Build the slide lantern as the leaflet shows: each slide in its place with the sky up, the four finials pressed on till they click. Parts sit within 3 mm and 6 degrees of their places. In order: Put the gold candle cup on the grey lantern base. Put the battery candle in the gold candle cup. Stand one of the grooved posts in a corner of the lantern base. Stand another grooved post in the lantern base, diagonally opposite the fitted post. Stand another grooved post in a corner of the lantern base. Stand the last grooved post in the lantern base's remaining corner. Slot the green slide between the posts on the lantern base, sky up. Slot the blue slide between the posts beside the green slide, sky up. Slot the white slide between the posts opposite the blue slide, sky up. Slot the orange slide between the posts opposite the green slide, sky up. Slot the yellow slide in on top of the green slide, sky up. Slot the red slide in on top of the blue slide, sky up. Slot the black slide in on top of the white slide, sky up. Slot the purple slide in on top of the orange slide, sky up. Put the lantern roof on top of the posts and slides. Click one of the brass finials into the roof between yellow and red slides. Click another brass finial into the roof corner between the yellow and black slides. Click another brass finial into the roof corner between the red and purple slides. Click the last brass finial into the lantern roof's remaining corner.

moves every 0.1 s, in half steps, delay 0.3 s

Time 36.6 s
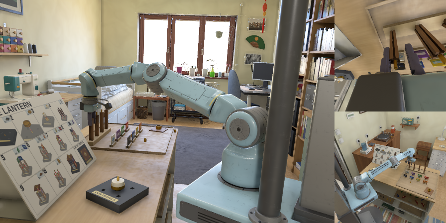C511 R418581549500600500510500599030e493521517

hold
hold
hold
hold
hold
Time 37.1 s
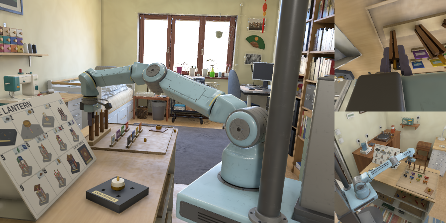C511 R418580549500600500510500599015e493521517

hold
R500484500
R501468497
R507456484
R513454469
R524460447500502500500
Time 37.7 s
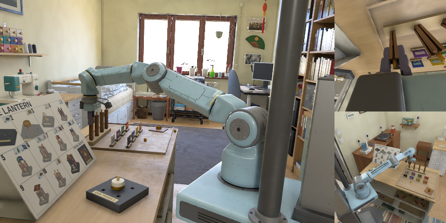C511 R418578549500600500510500599015e493520517

R531472432499504498500e547430505
R537480421499506498500
R541486408500508500500
R543486401500510500500
R543488401499510498500
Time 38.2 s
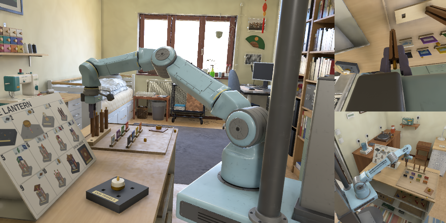C511 R423568536500600500512500599015e500505516

R543490401499510498500e532448479
R543490403500510500500e530454477
R545488402500510500500
R543488401497510499500
R541490402497510499500
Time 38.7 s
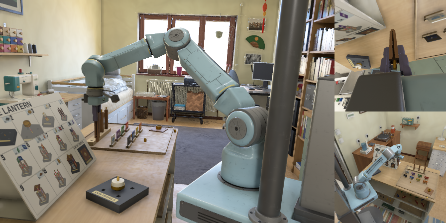C511 R435565509500600500522500598015e511488512

R543490403500508500500
R543488403500508500500e515464462
R543488403500510500500e513468463
R543490401499510498500
R543490401499510498500
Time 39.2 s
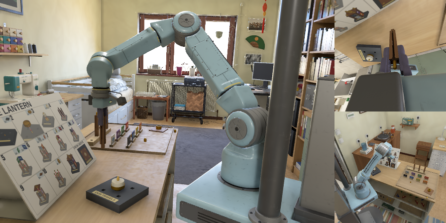C511 R446562482500600500530500595015e517475502

R541490404500510500500
R541488402500510500500
R543492401500510500500e506480455
R543498403500510500500
R542510406498510501500
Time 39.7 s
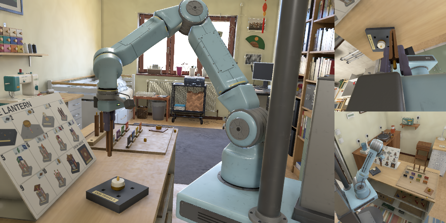C511 R459559452500600500541500591015e520465486

R538528412498510501500
R529546428499510498500
R520554453499508498500
R511552474500508500500
R504538490500508500500
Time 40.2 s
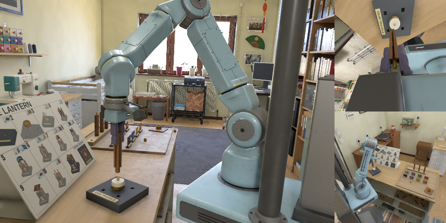C511 R469562430499600500549500587015e519463476

R501520497
R500510500e491506506
hold
hold
R500500500
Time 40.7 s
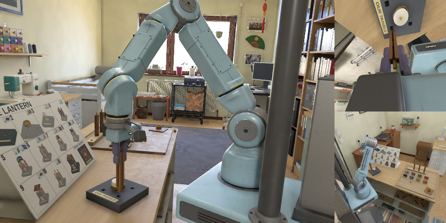C511 R471573425500600500554500584015e511467471

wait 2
R498504501501500502500
R496512500501502502500
R495516498
R496516500
R500516500
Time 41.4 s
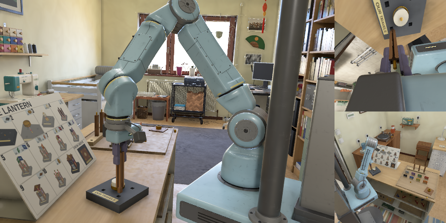C511 R471573425500600500554500584015e510467471

R500518500
R500520500
R500516500
R500508500501500502500
hold
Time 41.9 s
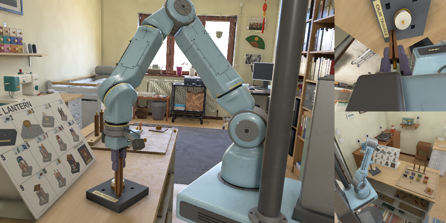C511 R470578424500600500554500584015e507469470

hold
R498500501500500500510
hold
hold
hold
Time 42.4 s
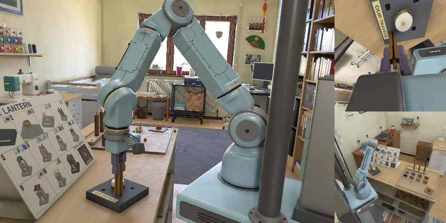C511 R470580424499600500554500584015e505470469

hold
R500490500
R499476498
R501456497
R502436499500500500505e540474514
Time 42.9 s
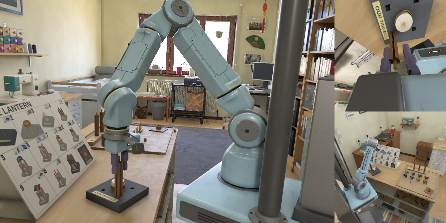C511 R470580424499600500554500584025e506470469

R497436514500502500500e543476517
R485450534501508502500e541478516
R475466557502514506500e536484520
R468478582505518507500
R465488596505520507500
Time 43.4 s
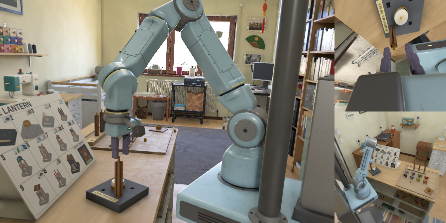C511 R469567425499600500555500584030e514465471

R462494599505520507500
R462496599507520506500
R460498600507520506500
R461498597507520506500e499510530
R463498601507522506500
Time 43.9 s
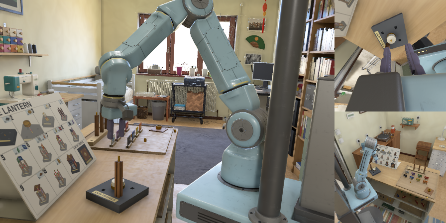C511 R460561450493600505569501572030e522462479

R463500601507522506500
R463498601509520505500
R464498598509520505500
R462498599509520505500
R462498599509520505500e483524533
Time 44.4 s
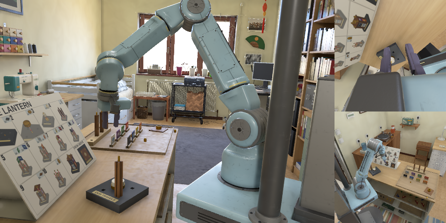C511 R451561475490599512581501559030e522465485

R461498602508522503500
R463498601508522503500
R463498596509520505500
R464496598509520505500
R463496601508520503500
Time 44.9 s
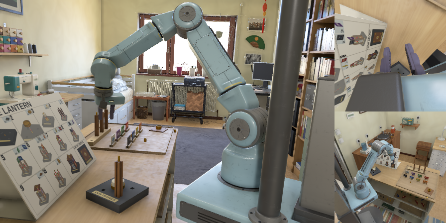C511 R441561503490597521591500542030e517470494

R462498599510520503500
R462498599510520503500
R463498601510520503500e462556530
R464498598509520501500
R465500596509520501500
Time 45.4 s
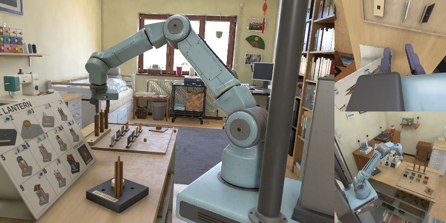C511 R431560530492595531597500524030e510480500

R466502587507518502500
R470506581507518502500
R474510571509518501500
R479514556509518501500
R485516538509516501500
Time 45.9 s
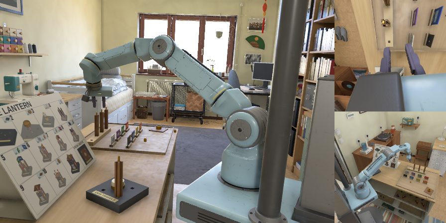C511 R422560557498592538600500505030e498498507

R492518523507512502500
R496510510
hold
R500500500
hold
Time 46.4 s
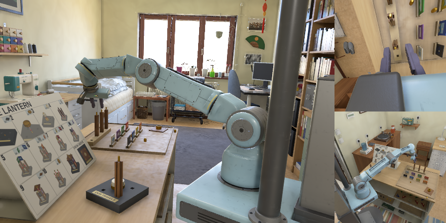C511 R418564570504589545600500490030e487517508

hold
R500516500499500498500
R500532500
R498546501
R500550500
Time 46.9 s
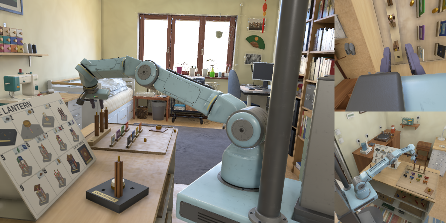C511 R417564570504589545599501490030e487518508

R500544500
R501532502
R504520500
R506510500
hold
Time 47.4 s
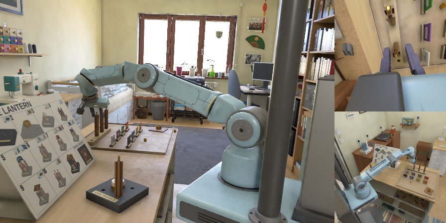C511 R417576570505589545599500490030e487522509

hold
R500502500
R500502500502500499470
hold
R499500498500500500500
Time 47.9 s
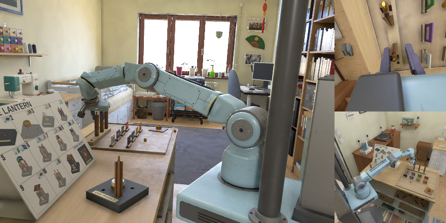C511 R418578570505589545599500490030e487520510

hold
hold
hold
hold
hold
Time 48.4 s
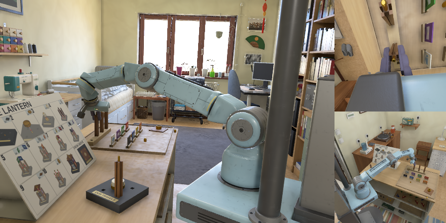C511 R418578570505589545599500490015e487520509

R501482502
R502462499
R503438492
R506424483
R515424457500502500500e526422485
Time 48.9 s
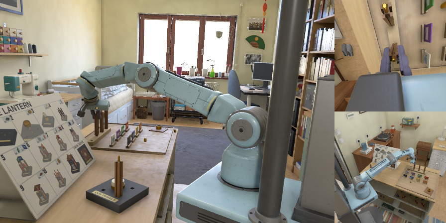C511 R418576571505589545599500490015e487520509

R527440433500506500500
R536460417500508500500
R539482403499510498500
R541496398499512498500
R543506397500512500500
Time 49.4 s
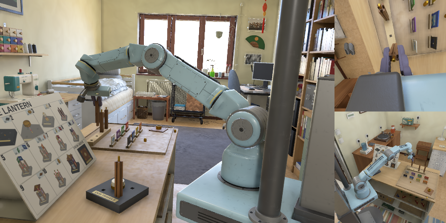C511 R422558560506589546599500487015e493503505

R543510397498512501500
R541510398497512499500e524456463
R540510396499510498500e521462461
R541512398499510498500e517466461
R541512398500512500500
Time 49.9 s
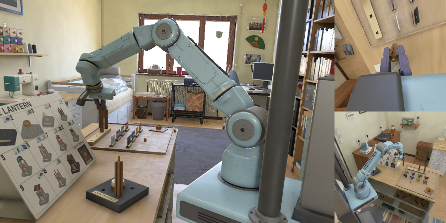C511 R433558532510589544597501477015e501482493

R539510398500512500500
R539510398499512498500
R540510396497512499500
R540510396498512501500
R541510398500510500500e508486465
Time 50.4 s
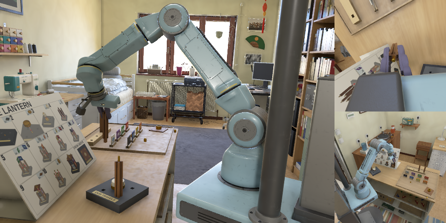C511 R444561504515589544594500467015e506473482

R542512399499510498500
R540512400500512500500
R539512398500512500500
R540514400499512498500
R534518413499510498500
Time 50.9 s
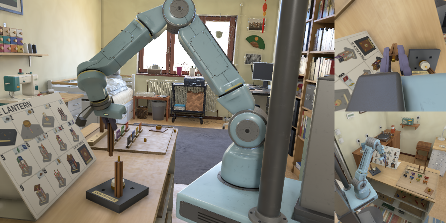C511 R455564476519589541590500457015e508468471

R529522426498510501500
R519522450498510501500
R511520474500508500500e486512497
R506516489
R502508495
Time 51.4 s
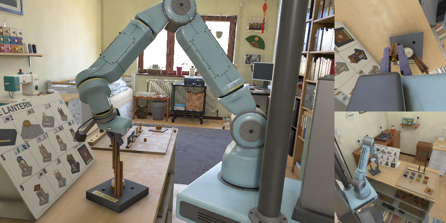C511 R465569452523589539585500448015e507468460

hold
hold
hold
hold
hold
R501508502
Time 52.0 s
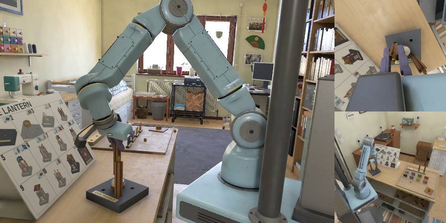C511 R466571449524589538584500446015e505469460

R501514504
R501516502
R500516500
R500518500
R500520500500500500500
R500518500
